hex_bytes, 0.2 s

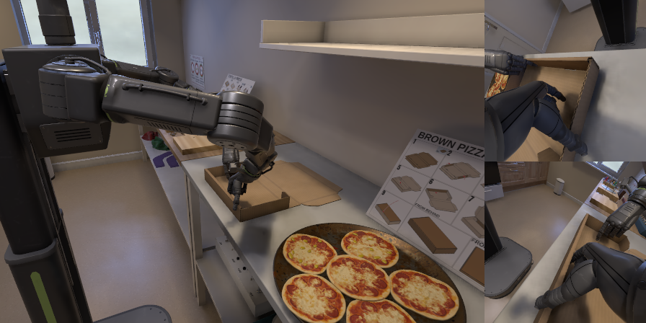R -28 487 798, -18 96 -23, -41 14 90, 55, tips 27 -9 103, 9 81 105, 5 36 62, -9 34 56, -18 33 50. L -45 495 1037, 15 96 23, 6 -25 97, 56, tips 13 10 103, 14 -79 106, 5 -37 62, -8 -34 55, -18 -33 50. Base. Camera 1380, 0 40 92, 100 0 0

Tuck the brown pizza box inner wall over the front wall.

7F58028298D07FE8405887E57F27EE8238037FB8008008008008008008008008008008008008008008004C4800800800800800800800800800800800800800800800800800800
